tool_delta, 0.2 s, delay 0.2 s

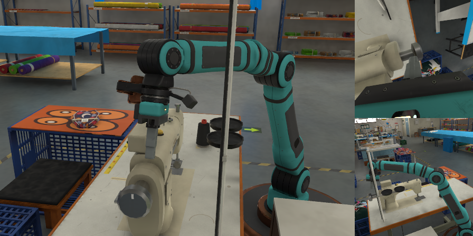R -58 353 742, -9 96 -25, -15 -26 -95, 0. Camera 640, 0 33 94, 100 -1 0

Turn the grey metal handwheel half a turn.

R497537516502500500501
